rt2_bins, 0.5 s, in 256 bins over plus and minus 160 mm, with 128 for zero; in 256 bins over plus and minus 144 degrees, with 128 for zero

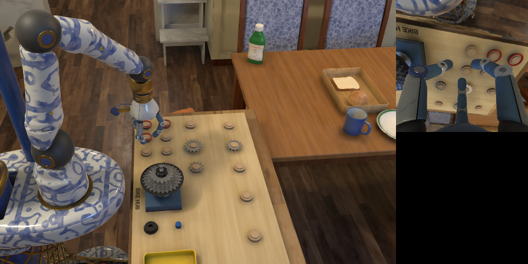R 306 163 121, 0 -1 -100, 35 94 -1, 39, tips 0 -28 146, 24 14 146, -24 14 146. Base. Camera 353 -826 995, 9 75 -66, 99 -11 1

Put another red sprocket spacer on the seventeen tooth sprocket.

0 125 195 87 128 128 128 179 128 126 129 130 129 129 124 130 129 128 128 128
